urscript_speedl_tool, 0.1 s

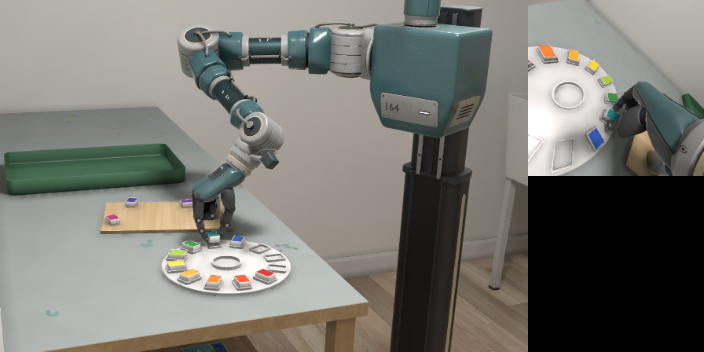R -87 563 1415, 0 100 0, -94 0 -33, 9, tips 15 29 125, 15 62 125, 7 44 68, -10 41 61, -21 40 55. Base. Camera 601, 1 30 95, 100 -3 0

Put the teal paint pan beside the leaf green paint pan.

speedl(in_tool([-0.005, 0.000, 0.018, 0.01, 0.00, -0.05]), a=5)
rq_move(255)
set_thumb([0.000, 0.000, 0.000])
set_index([0.000, 0.000, 0.000])
set_middle([0.000, 0.000, 0.000])
set_ring([0.000, 0.000, 0.000])
set_little([0.000, 0.000, 0.000])
set_base([0.000, 0.000, 0.00])
